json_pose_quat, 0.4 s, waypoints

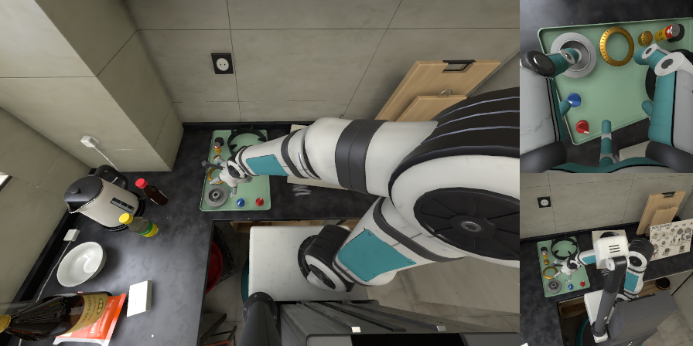R 373 307 151, 34 32 -88, 51 -86 -11, 121, tips 0 -69 146, 65 -21 146, 40 55 147, -40 56 147, -65 -21 146. Base. Camera 10 187 759, 53 -1 -85, -1 -100 0
{"arm": {"position": [0.373, 0.307, 0.151], "rotation": [0.114, -0.940, -0.243, -0.213], "gripper": 0.121, "thumb": [0.000, -0.069, 0.146], "index": [0.065, -0.021, 0.146], "middle": [0.040, 0.055, 0.147], "ring": [-0.040, 0.056, 0.147], "little": [-0.065, -0.021, 0.146]}, "base": [0.000, 0.000, 0.000]}

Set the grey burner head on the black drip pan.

{"arm": {"position": [0.327, 0.351, 0.119], "rotation": [0.140, -0.967, -0.153, -0.148], "gripper": 0.122, "index": [0.066, -0.021, 0.147], "middle": [0.040, 0.056, 0.147], "little": [-0.065, -0.021, 0.147]}}
